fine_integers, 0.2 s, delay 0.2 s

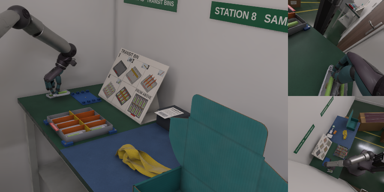R 487 333 52, 7 0 -100, -100 -2 -7, 0, tips 15 38 124, 17 51 125, 7 44 69, -10 41 61, -21 40 55. Base. Camera -36 -1140 651, 56 74 -37, 81 -59 5
48677,33269,5211,-22051,21585,-775,0,1490,3776,12398,1669,5116,12509,668,4372,6876,-954,4053,6105,-2078,3996,5495,0,0,0

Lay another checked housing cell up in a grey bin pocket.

48700,33298,7473,-22078,21606,-778,0,1526,4412,12186,1761,4591,12294,669,4370,6448,-952,4098,5833,-2102,4063,5220,0,-2,0
